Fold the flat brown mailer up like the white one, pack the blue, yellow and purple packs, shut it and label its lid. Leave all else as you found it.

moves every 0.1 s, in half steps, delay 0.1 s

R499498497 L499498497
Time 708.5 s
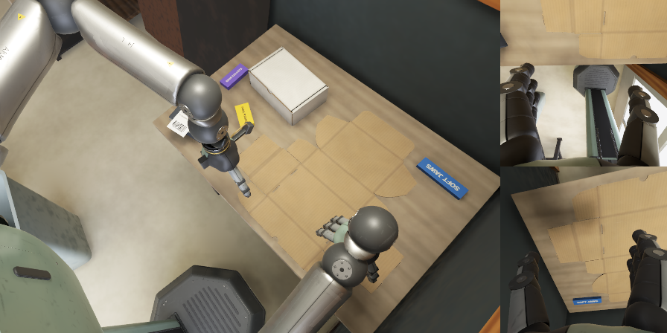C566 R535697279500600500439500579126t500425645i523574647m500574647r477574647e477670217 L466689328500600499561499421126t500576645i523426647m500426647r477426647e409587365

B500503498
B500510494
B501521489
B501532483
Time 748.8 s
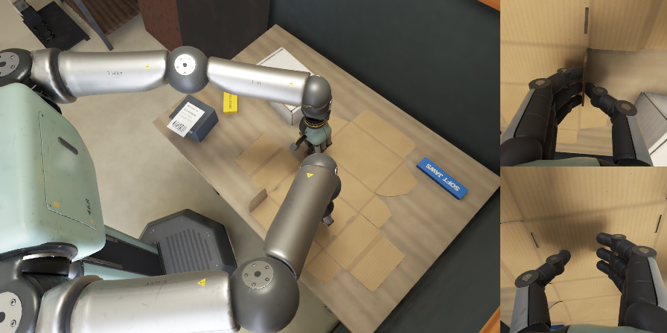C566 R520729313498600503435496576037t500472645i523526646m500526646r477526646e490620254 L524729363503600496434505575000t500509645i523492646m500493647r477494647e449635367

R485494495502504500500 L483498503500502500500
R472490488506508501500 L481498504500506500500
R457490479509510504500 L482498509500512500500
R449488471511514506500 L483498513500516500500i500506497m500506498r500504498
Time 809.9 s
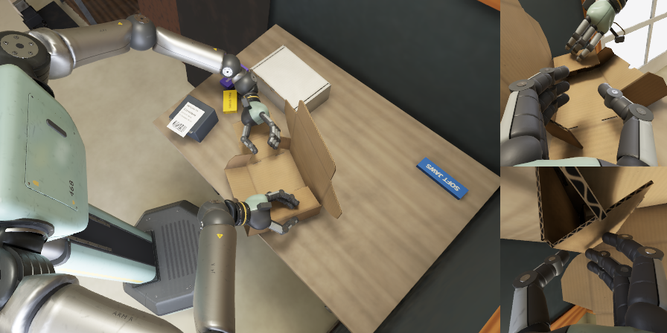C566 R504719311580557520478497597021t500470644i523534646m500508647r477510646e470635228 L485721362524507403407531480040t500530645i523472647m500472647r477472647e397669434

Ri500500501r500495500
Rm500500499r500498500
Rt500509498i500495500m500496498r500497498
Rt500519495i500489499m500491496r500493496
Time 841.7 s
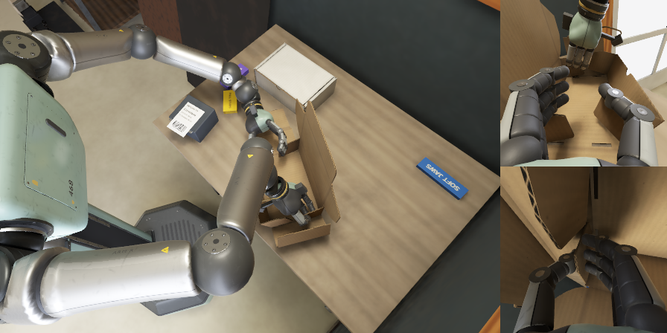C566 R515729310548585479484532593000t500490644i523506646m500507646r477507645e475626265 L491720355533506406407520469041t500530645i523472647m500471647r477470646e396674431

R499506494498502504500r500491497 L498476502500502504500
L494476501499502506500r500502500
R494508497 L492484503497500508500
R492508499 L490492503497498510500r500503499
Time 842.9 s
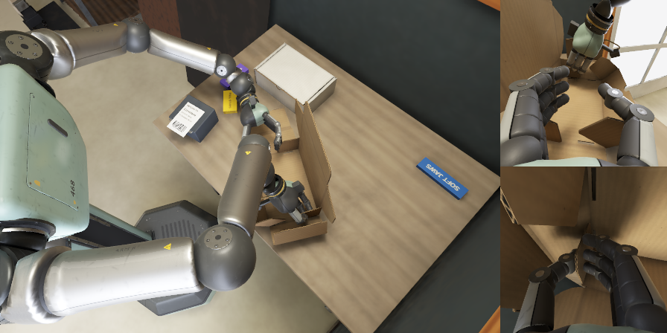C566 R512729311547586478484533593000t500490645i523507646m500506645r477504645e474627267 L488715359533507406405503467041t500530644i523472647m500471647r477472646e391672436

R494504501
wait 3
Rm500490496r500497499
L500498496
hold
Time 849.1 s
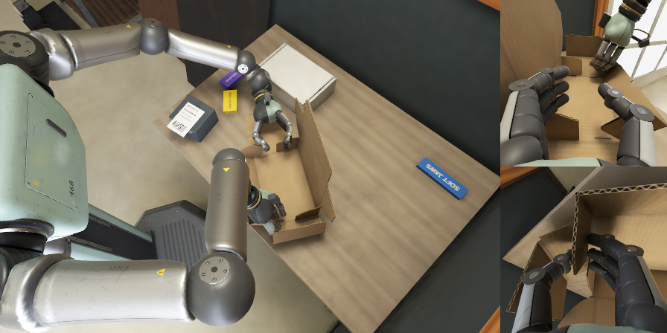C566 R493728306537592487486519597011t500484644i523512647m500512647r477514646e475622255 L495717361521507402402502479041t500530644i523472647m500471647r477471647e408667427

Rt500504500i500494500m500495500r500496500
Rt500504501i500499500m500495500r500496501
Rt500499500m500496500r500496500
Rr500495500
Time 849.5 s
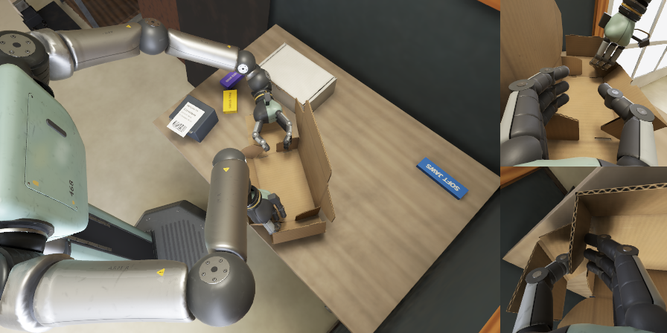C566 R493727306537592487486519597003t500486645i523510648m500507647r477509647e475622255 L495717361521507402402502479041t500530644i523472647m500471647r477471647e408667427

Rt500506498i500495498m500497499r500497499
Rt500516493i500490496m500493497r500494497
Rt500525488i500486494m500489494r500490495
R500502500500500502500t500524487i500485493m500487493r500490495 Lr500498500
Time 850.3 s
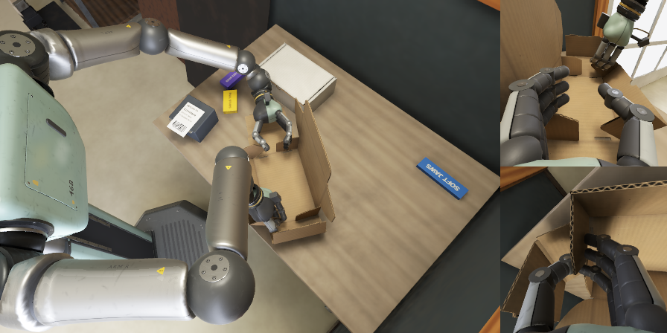C566 R494728307532594486486519597000t500492643i523508647m500507647r477496641e475622256 L495717361521507402402502479041t500530644i523472647m500471647r477472647e408667427

R514518498493500523500
R514520498493498525500
R514522498493498525500
R513524495493498525500e500510536
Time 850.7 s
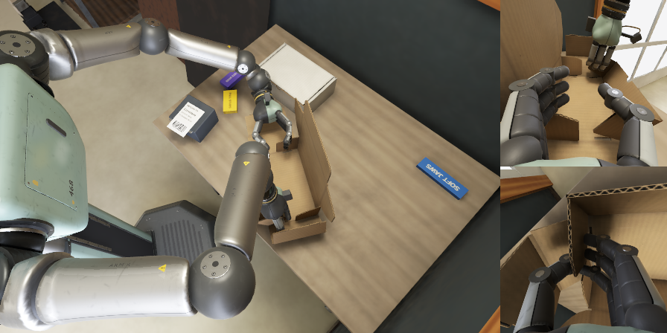C566 R497730308516597483483520596000t500491643i523508646m500507647r477496641e475624259 L495718361521507402402502479041t500530644i523472647m500471647r477472647e408667427

R511524495493498523500e499504544
R509524495493500523500e498508550 Lr500497500
R509524493493500521500t500519490i500487495m500482492
R507524493494498519500
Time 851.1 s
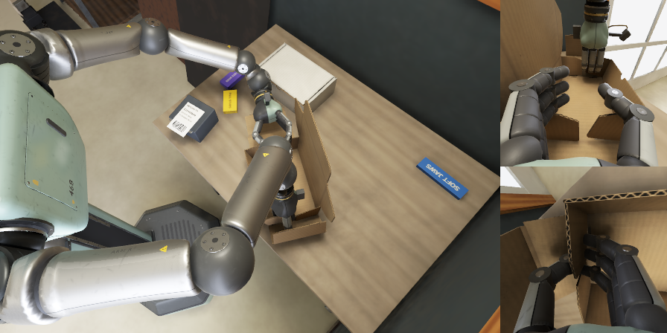C566 R500733309498598479479520596000t500491643i523507645m500507647r477496641e474625269 L495718361521507402402502479041t500530644i523472647m500471647r477472646e408667427

R505524493494498515500
R503522492497498512500
Rt500521488m500485494r500501501
hold
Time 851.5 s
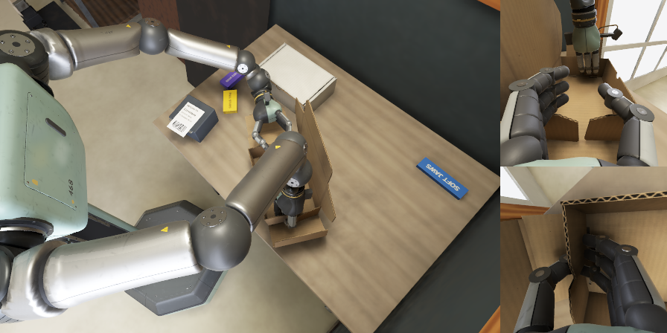C566 R501735309487596477477520595000t500491644i523507645m500507646r477494640e473628274 L495717361521507402402502479041t500530644i523472647m500471647r477471646e408667427

hold
hold
L496514498500500498500
L494518497501500490500r500499501
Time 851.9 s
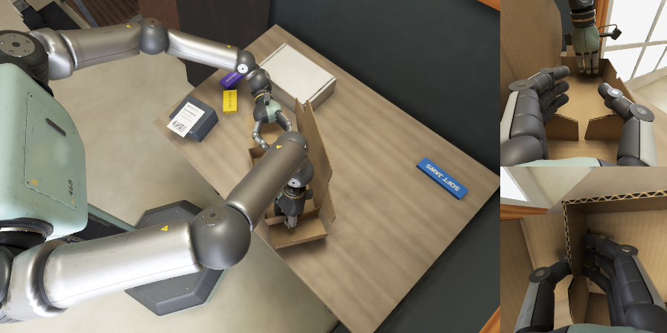C566 R501735309488596477477520595000t500491643i523507645m500507647r477494640e473628274 L495717361521507402402502479041t500530644i523472647m500471647r477471646e408667427

L492518497503498488500
L492520497503498488500
L492520497504500486500
L492520497504500486500r500501500
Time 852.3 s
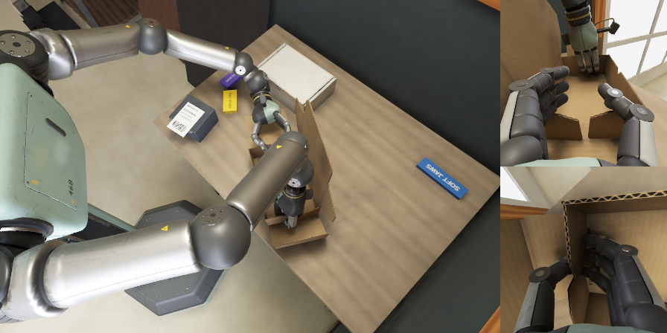C566 R501735309488596477477520595000t500491643i523507645m500507647r477494640e473628274 L494719361522507403403514479041t500530644i523472647m500471647r477470647e407668428

L492518497501500488500r500502499
L492518499501500490500
R499514492 L492518499503500494500t500502501r500503499
hold
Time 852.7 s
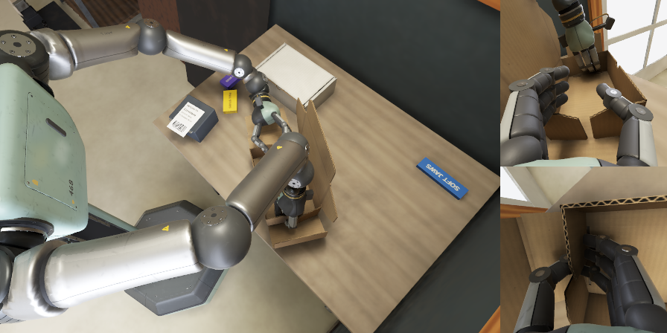C566 R501736309487596477477520595000t500491644i523507645m500507647r477496641e473629275 L494720361523506403406527480037t500526644i523472647m500471647r477470647e406668428

L490516497t500506502r500503500
Lt500507502
Rt500519490i500489496m500486494 Lt500508501
R497502494t500509496i500495498m500494497 Lr500504500
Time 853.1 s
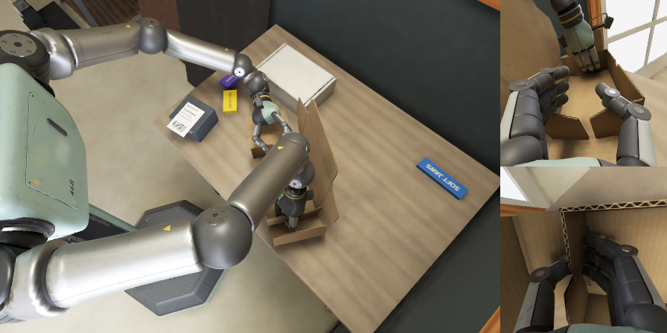C566 R501736309487596477477520595000t500491644i523507646m500507647r477496641e473629275 L494720361522507403406528480038t500527645i523472647m500471647r477470647e406668429

R496498498t500499500i500499500m500500501 Lt500508501
R496496500i500501500m500501500r500501500
R496494503 L490516497498498500500t500508500
R496474502505498495500t500500499i500501500m500501499r500502500 Lt500508500r500503499
R498446500511500489500t500499499i500502499m500502499r500503500 Lt500508500
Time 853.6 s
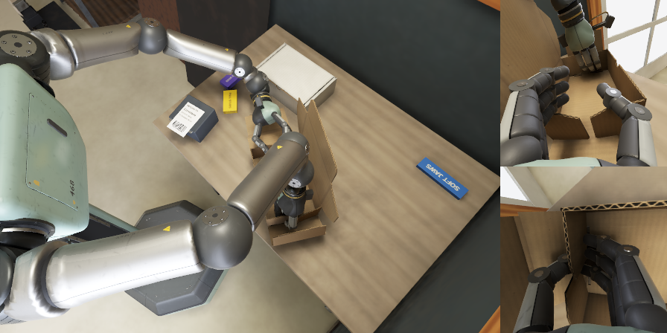C566 R501735309488596476476520595003t500489644i523508646m500509647r477497641e474626273 L494720361523507403406528480040t500529645i523472647m500471647r477472647e406668429

R502424496518500486500t500494500i500505500m500506500r500509502 Lt500508500
R505414495522500484500t500488501i500509501m500511500r500517504e502434414
R505408491529502489500t500486501i500512501m500512500r500518504e494434397 Lt500508501
R508406487541502497500t500486501i500513501m500512500r500519503e486456378 Lt500509501
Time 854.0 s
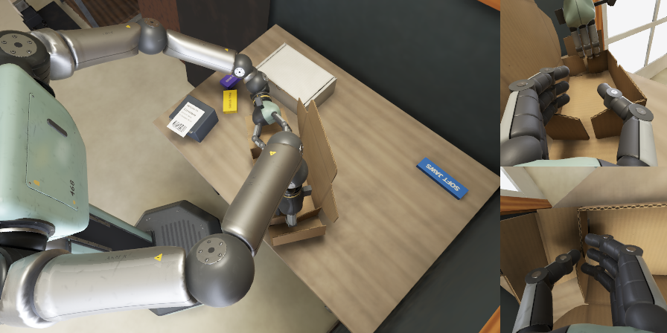C566 R502718309499600491478509597016t500483644i523514646m500516647r477508644e474613252 L494720361523507403406527480040t500529645i523472647m500471647r477472646e406668429

R510410483548502506500i500510500m500509500r500515502e476476362
R513416479553500510500t500495500i500507500r500511501e467494367 Lr500501500
R516430464555500513500
R521444444557500513500
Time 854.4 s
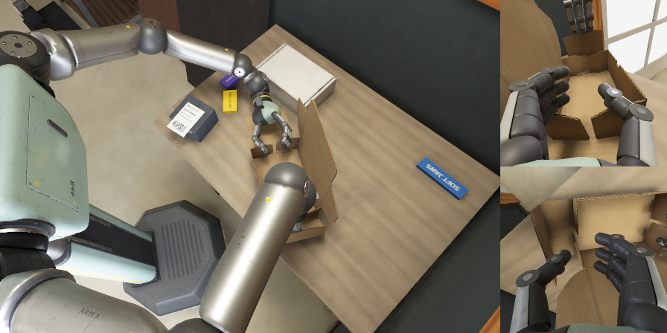C566 R504699306495596527480472594037t500472645i523526646m500526647r477525646e467610222 L494720361523507403406527480041t500530645i523472647m500471647r477472646e406668429

R524470418555500513500
R528492399551500512500 Lr500501500
R526526402541500511500
R519558426529500508500
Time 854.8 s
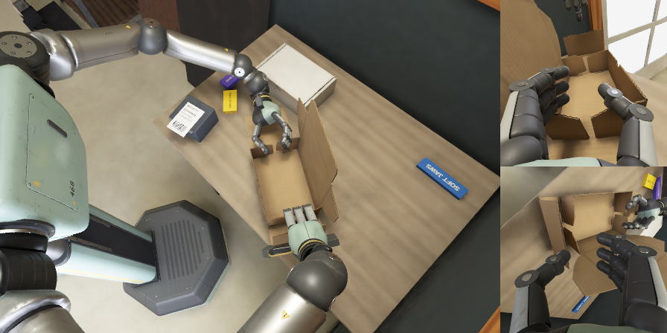C566 R510693288487577562484437576037t500472645i523527647m500527647r477526646e455620201 L494720361523507403406527480041t500530645i523472647m500471647r477472646e406668429

R512580451518500504500 Lr500501500
R506590466510500501500e507538507
R502590480506500501500e510538517
R499586492504500500500e516542522
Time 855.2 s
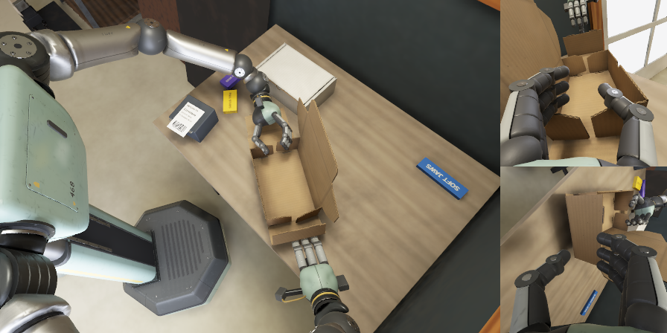C566 R513711277485568571485427567037t500472645i523527647m500527647r477526646e455629201 L494720361523507403406527480041t500530645i523472647m500471647r477472646e406668429

R497572506504500500500e515538524 Lr500500501
R496554516
R494530515
R497510508 Lr500502500
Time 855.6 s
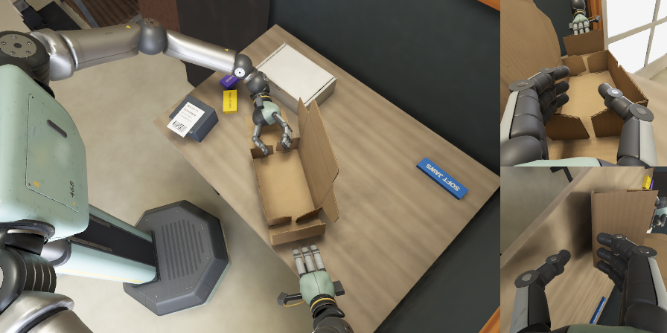C566 R512726278484566573486425565037t500472645i523527647m500527647r477526646e458636205 L494720361523507403406527480041t500530645i523472647m500471647r477470647e406668429

hold
Lr500503499
hold
Lr500503499
R498498502 Lr500503499
R498496504 Lt500507500
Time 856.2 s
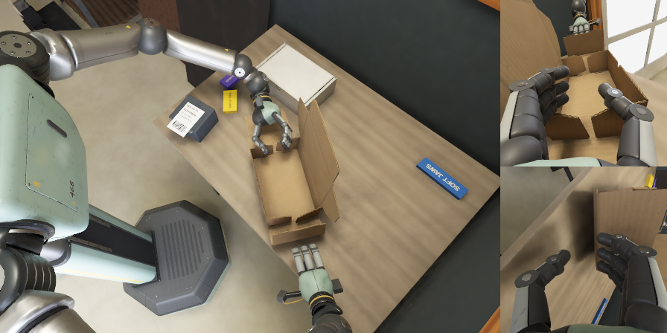C566 R512726279484567573486425565037t500472645i523527647m500527647r477526646e458636205 L494720361523507403406527480041t500530645i523472647m500471647r477471647e406668428

hold
hold
R492500515 L488518499498500502500
R486498533500502500500 L488520499498500504500
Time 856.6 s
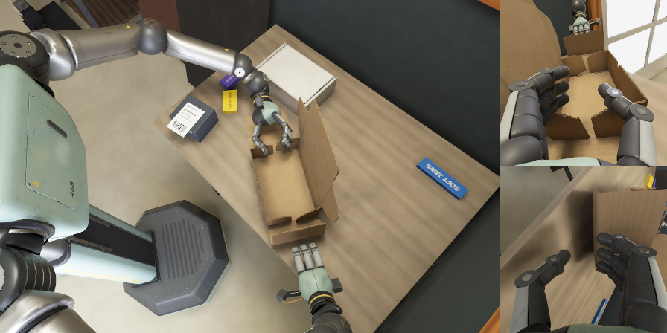C566 R512726279484567573486425565037t500472645i523527647m500527647r477526646e458636205 L494720361522507403406527480041t500530645i523472647m500471647r477472646e406668428

R484492552 Lr500502500
R482484564502500500500 L488520501500498504500
R483480573504500500500 L488520501499498506500
R484480571504500500500 L490520501497500506500
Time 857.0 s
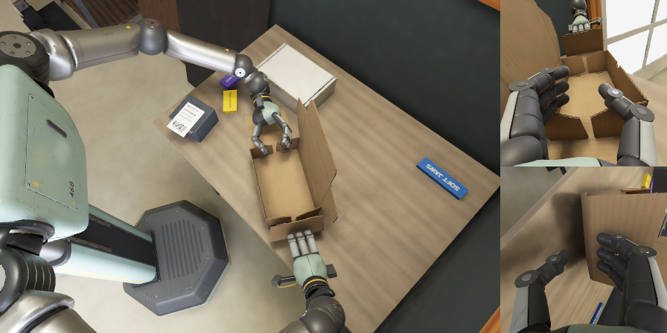C566 R509724291485566574486425564037t500472645i523527647m500526647r477526646e458637206 L494720361522507403405525481042t500531645i523472647m500471647r477472646e406668428

R484486569 L490520501t500506501
R486496565498500500500 Lt500505501
R487502555486500498500e520492533
R491504541474500495500e528474540 Lt500504501r500501500
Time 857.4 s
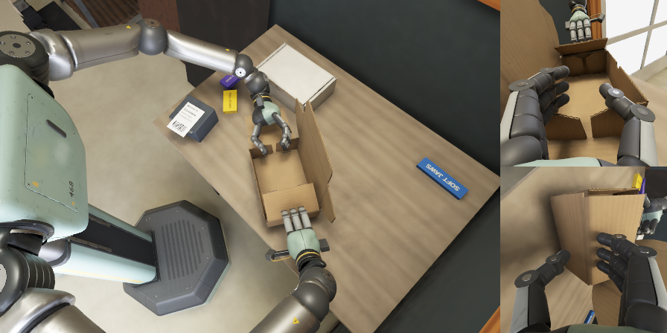C566 R506721304485565574487424564037t500472645i523527647m500526647r477526646e460638209 L494720361521507403405523481043t500532645i523472647m500471647r477472646e407668428

R493506527465500492500e529470544
R496506516459502489500m500500499e531468548
R499506510460506479500 Lt500503500
R501508508463510469500
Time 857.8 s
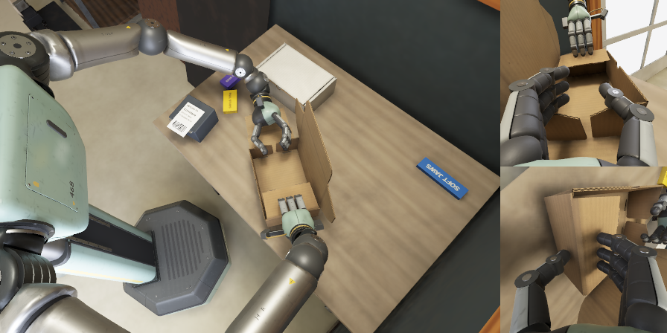C566 R505723311491584553483446582037t500472645i523527646m500527646r477527646e467630219 L494720361521507402405523481043t500532645i523472647m500471647r477472646e407668428

R502512504466514462500i500499500
R503510504471514456500
R505504505476512451500m500500501
R506498503480512445500i500498500 Lt500503501r500501501
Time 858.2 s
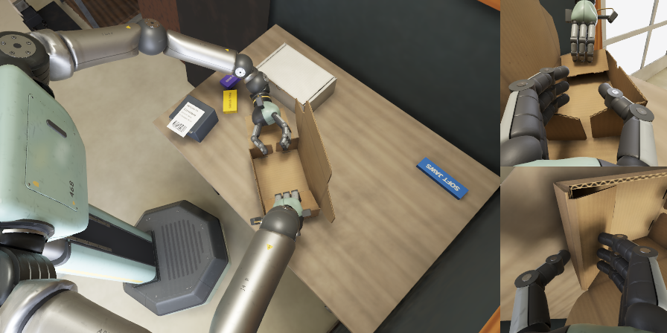C566 R506725311522592532479472594037t500472645i523528646m500527646r477527646e469628224 L493720361521507403405523481042t500531645i523472647m500471647r477472646e407668428

R506494503483510442500e514502538
R508492501485510440500i500497500
R508488503491506441500 Lr500501500
R506488501496504447500i500496500e507522529 Lt500504500
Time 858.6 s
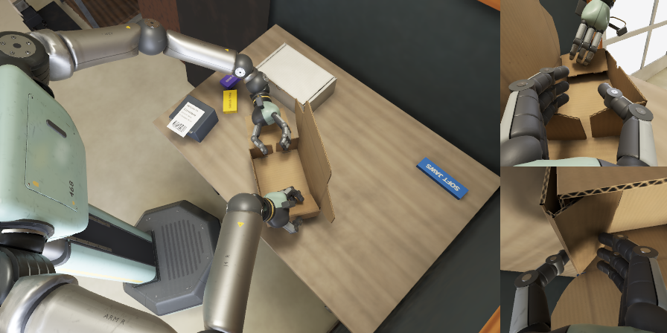C566 R508723312561577519479493598038t500472645i523529647m500527647r477527646e472630232 L493720361521507403405523481041t500530645i523472647m500471647r477471647e407668428

R504490498499502460500i500496500e505512523
R502494498499502472500i500496500e507504523 Lr500501499
R502498498500502484500
Ri500496499
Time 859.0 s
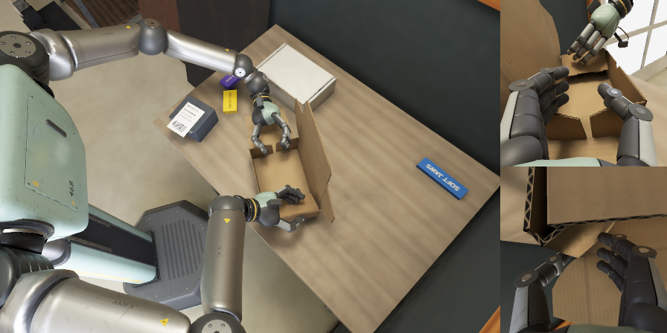C566 R509721312580558517480499598038t500471645i523527647m500527647r477527646e473631236 L493720361521507403405524481041t500530645i523472647m500471647r477471647e407668428

Lr500501499
Ri500496499
Rt500502500i500497499m500498500r500499500
R500500496t500505500i500498500m500495500r500496500 Lt500505500r500501500
R501502492i500499500m500495500
